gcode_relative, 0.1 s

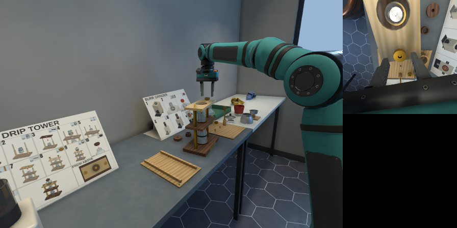R 586 -447 284, 1 -1 -100, 100 9 0, 46. Camera 263 397 443, 54 -79 -29, -83 -55 -6

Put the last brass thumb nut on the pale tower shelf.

G91 G1 X0.2 Y-8.7 Z-1.0 A-1.1 B-0.3 C3.5 S45.8
